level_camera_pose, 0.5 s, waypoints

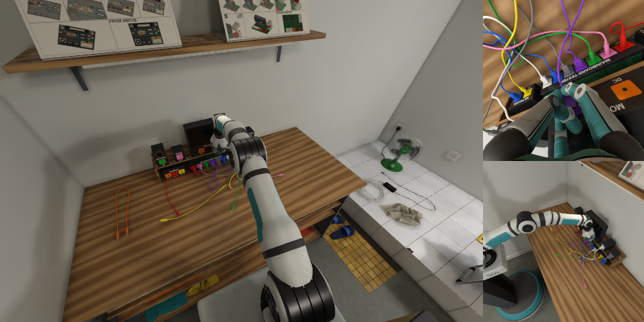R -127 717 854, -10 96 25, -53 -26 81, 31, tips 0 28 100, 6 -2 146, 15 15 149, -18 11 150, -8 -3 147. Base. Camera 866, 0 68 73, 100 0 0
R468679464490596525447474581031t500500500i500500500m500500500r500500500l500500500 B500500500

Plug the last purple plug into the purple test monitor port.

R469679465491596525447474580017t500500499i498501499m496499499r505498498l501500500
